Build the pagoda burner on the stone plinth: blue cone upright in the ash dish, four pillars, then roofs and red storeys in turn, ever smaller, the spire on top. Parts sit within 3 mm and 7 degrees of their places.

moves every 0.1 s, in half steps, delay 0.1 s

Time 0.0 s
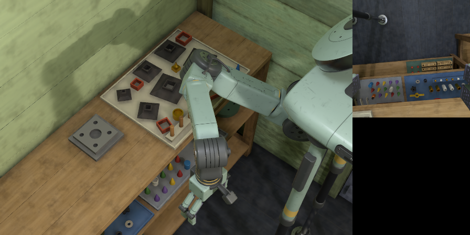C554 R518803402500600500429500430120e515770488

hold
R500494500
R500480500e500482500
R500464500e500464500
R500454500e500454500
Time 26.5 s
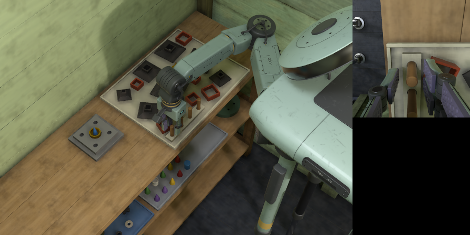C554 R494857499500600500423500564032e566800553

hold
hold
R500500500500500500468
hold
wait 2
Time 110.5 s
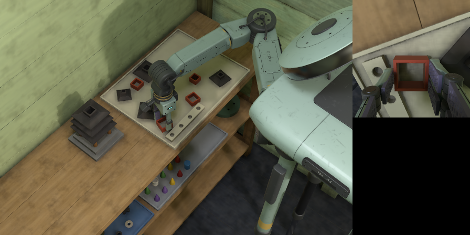C554 R487858509500600500449500586043e566790552

R461424494500494500500
R440422488500490500500
R427424488500488500500
R423424487500486500500
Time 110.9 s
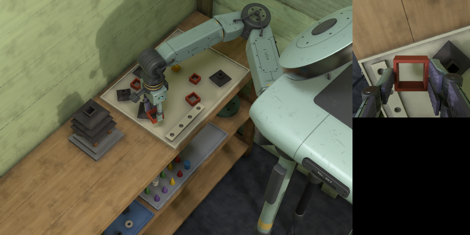C554 R476842507500600500444500583043e556782549

R420424486500486500500
R419426485500486500500
R416432485501486502500
R413438484501486502500
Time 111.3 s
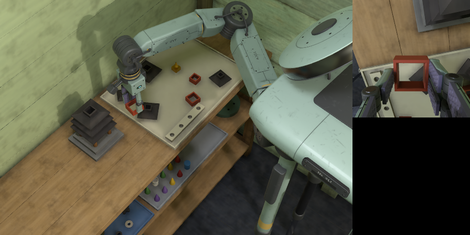C554 R459826504500600500436501577043e540776543

R406450485501486502500
R402466484501484502500
R408482484501484502500
R416492487501486502500
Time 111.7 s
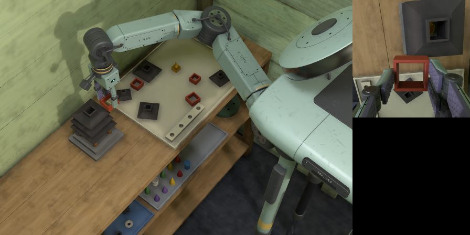C554 R439818501501600500427501569043e522773533

R434500490501490502500
R448506492501492502500
R468512496
R483512499
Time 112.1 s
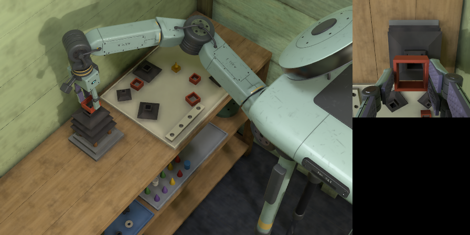C554 R428818499501600500423501564043e512775525

R494510500
hold
hold
hold
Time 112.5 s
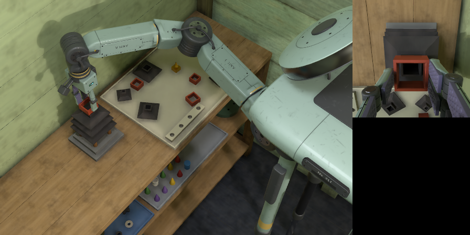C554 R427820499500600500424500564043e512775525

R501508502
R501514502
R501518502
R498518501
R498518501
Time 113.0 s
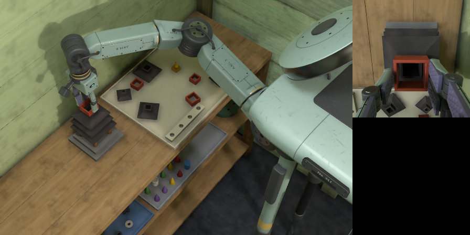C554 R427823499500600500423500564043e512777526

R500516500
R500514500
R500510500
R500506500
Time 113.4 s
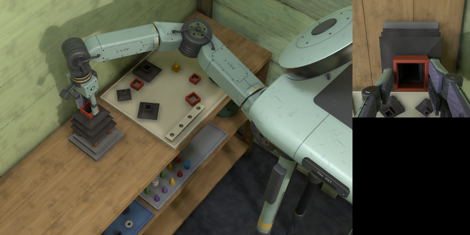C554 R427826499500600500424500564043e512778527

hold
hold
R500502500500500500512
hold
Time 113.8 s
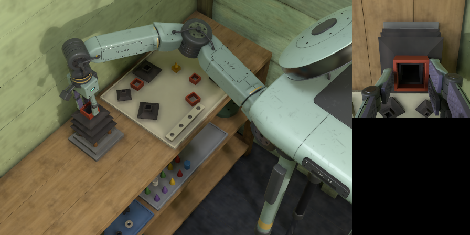C554 R427826499500600500424500564045e512778527

R500500500
hold
R500492500
R501482502
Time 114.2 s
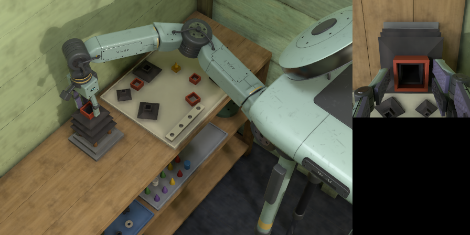C554 R427826499500600500424500564055e512778527

R510472515
R522472539500498500500
R537480565500498500493
R548492585
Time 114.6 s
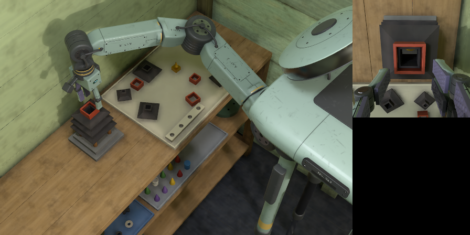C554 R431821506500600500423500564055e517776530

R555504595500498500500
R555514595
R555528595
R552540592
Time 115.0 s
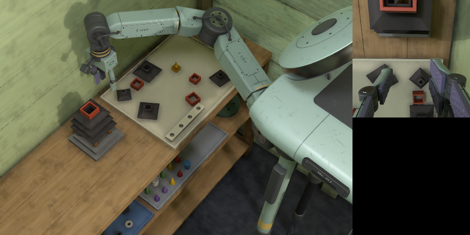C554 R443823526500600500422500563048e531778540

R550546586500498500500
R551548588
R550548586500498500500
R551550588500498497500
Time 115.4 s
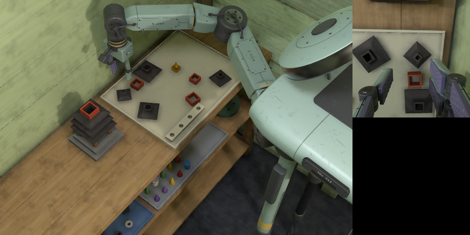C554 R453833544499600500421500562048e543783546

R551552588502498499500
R550550586500498500500
R549548582500498500500
R542544574
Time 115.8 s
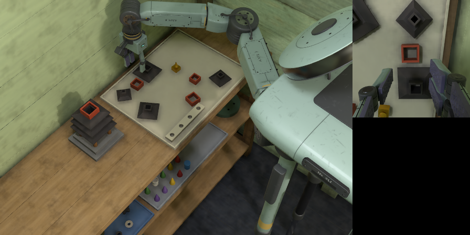C554 R464844562500600500420500561048e553789550

R535540560
R526534546e521526506
R516526528
R507520515
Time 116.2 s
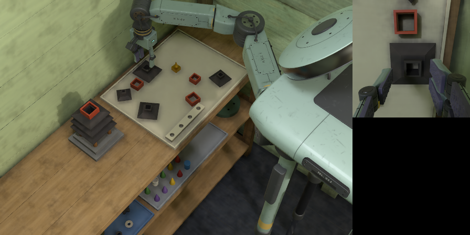C554 R470851573500600500420500561048e557794551

R502514506
hold
R500500500
hold
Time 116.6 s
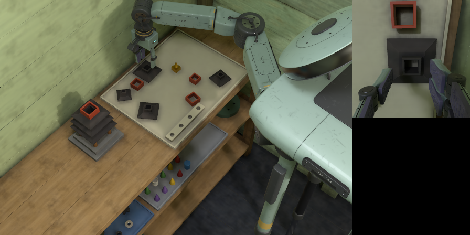C554 R470853573500600500420500561048e558795551

hold
R500512500
R499524498
R499536498
R497536500500500500478
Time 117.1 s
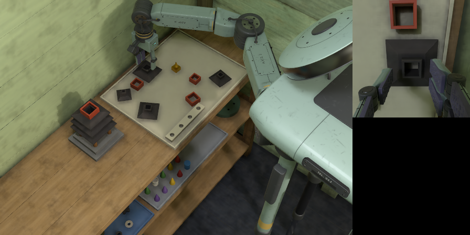C554 R470857573500600500420500561048e557797552

R500530500
R500520500
hold
R500502500
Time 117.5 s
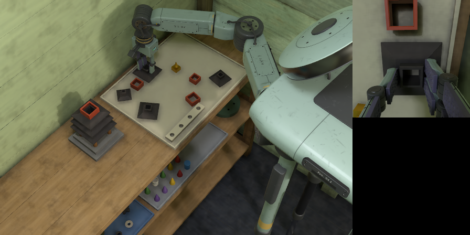C554 R470862573500600500420500561030e557799552

R500500500500500500490
R500500500500500500490
R500500500500500500490
hold
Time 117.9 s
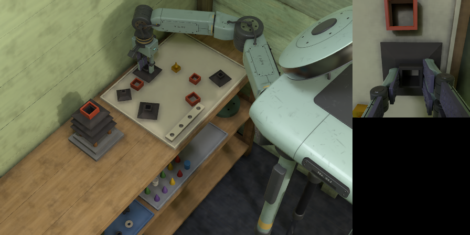C554 R470862573500600500420500561029e557799552

R500498500
R500488500
R497474497
R492456488
R484442472
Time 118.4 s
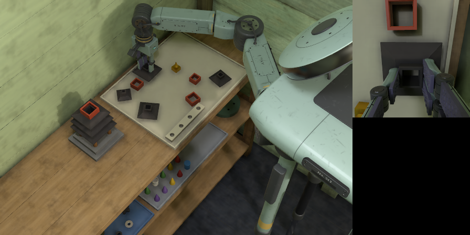C554 R469858573500600500421500561029e557797552

R471438451
R461436433
R458440423500502500500
R455442420
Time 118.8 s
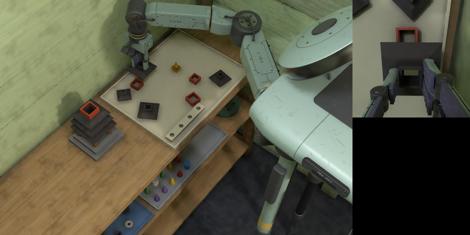C554 R463845562500600500421500561029e552790550

R455444423
R454444421499502498500
R454444421
R454444421500502500500
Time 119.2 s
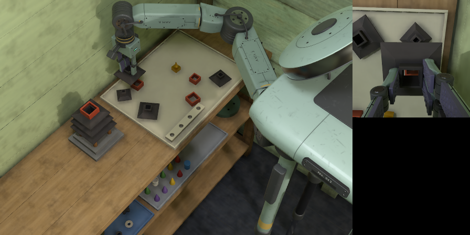C554 R454833545500600500421500562029e542783546

R455444423
R454444421498502501500
R453450417
R452458415500502500500
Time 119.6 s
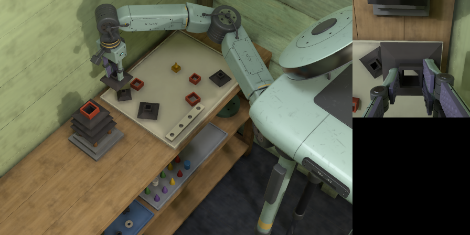C554 R444822529500600500422500563029e531777539

R450470414
R450478414500502500500
R453486417
R459490427
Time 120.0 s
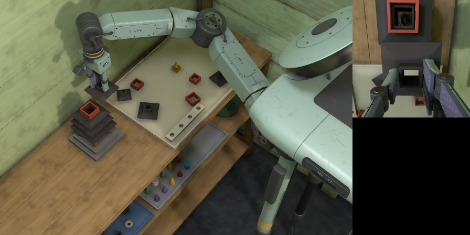C554 R434815510501600500423500564029e518773530

R469498448
R476504460
R485508476
R492510488
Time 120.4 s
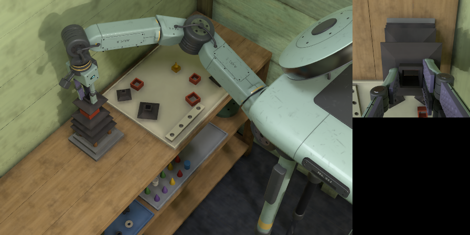C554 R428816500501600500423500564029e512774525

R499506496498502501500
hold
R501500502500500500500
R500500500
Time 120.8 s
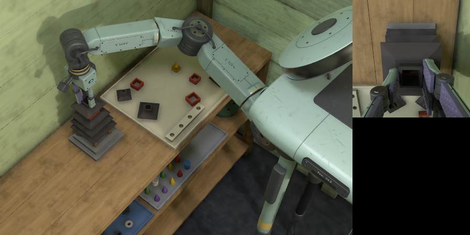C554 R427816499500600500424500565029e512774525

R500502500
R500506500
R500514500
R500518500500498500500
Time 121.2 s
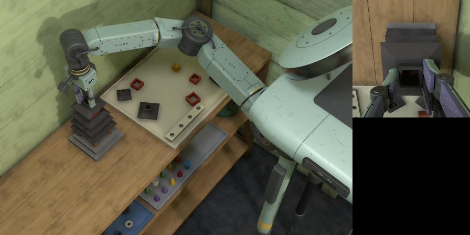C554 R427817499500600500423500564029e512775525

R500518500
R500514500
R500510500
hold
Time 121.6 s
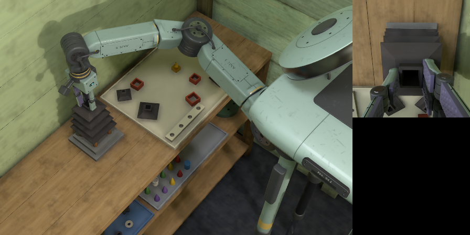C554 R427821499500600500423500564029e512776526

hold
hold
R500500500502500499512
hold
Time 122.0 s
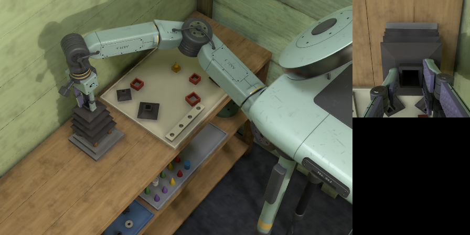C554 R427821499500600500423500564030e512776526

hold
hold
hold
hold
R500494500
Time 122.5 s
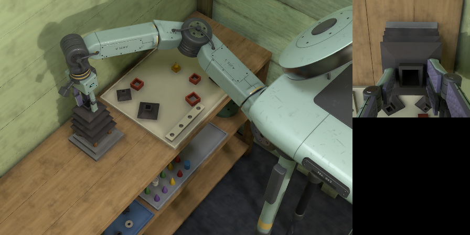C554 R427821499501600501423500564041e512776526

R500482500
R508472504500496500500
R526468512500490500500
R549474524500480500500
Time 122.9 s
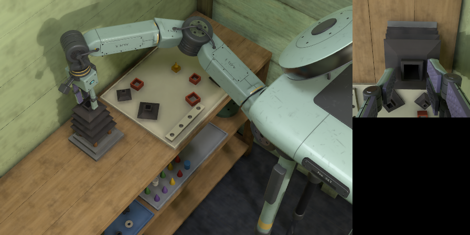C554 R429816500501600501421500561041e513774526

R570484533498470501500
R579496538500464500517
R583502539499460498500
R585510538499460498500
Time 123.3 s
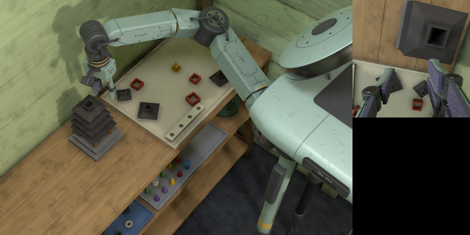C554 R445814507500600501408499540049e528773537

R585520538499460498500
R586534540499460498500
R585544541499460498500e591516536
R583552539500460497500e591516530
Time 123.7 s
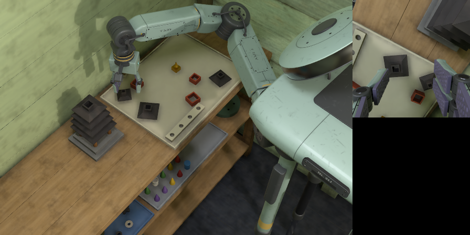C554 R463821515499600500401499512058e546778546

R585554538500460497500e589528527
R585556538499460498500
R583556539499460498500
R582552538500462500500
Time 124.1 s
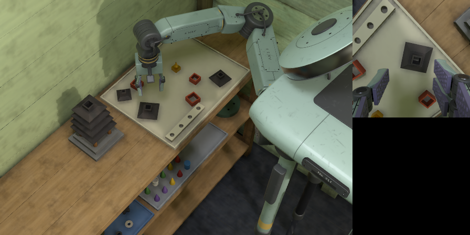C554 R480832523500600500401500483058e565785551

R583554539500460500500
R586554540500460497500
R583554539500460497500
R578552536499464498500
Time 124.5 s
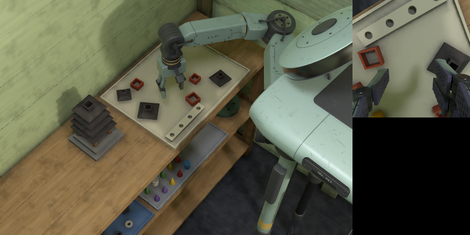C554 R498843531500600500410500456058e585795551

R574550534500466500500
R560544528502474499500
R545538519502484499500
R529530512499492498500
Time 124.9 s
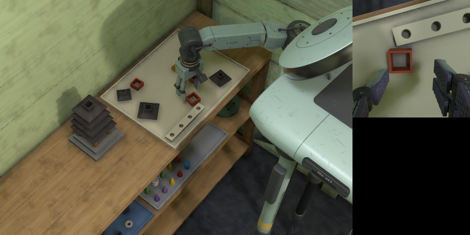C554 R511853537500600500420500439058e600802548

R515522508
R507514505
hold
hold
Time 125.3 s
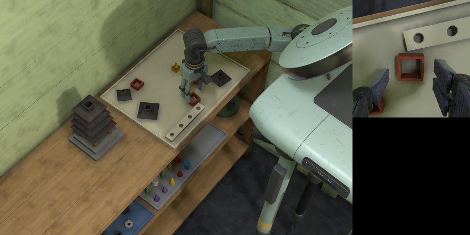C554 R513856538500600499421500438058e603804547

hold
R500512500
R501526502
R501538502500502500500
R500538500500502500478
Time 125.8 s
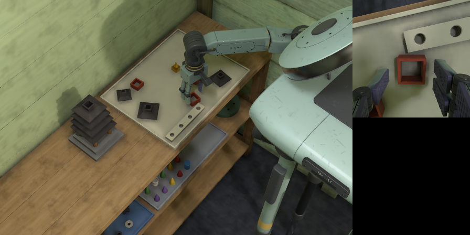C554 R513861539500600499421500439058e603806547

R500530500
R500520500
hold
hold
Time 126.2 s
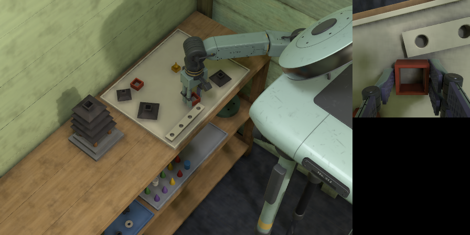C554 R513866539500600500421500439040e603808546

R500500500501500502490
R500500500501500502490
R500500500500500500490
hold
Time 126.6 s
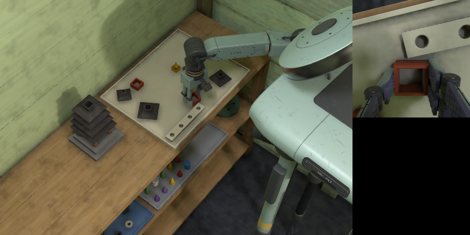C554 R513866539500600500421500439039e603808546

hold
R497488500
R493474498500502500500
R477458488500510500500
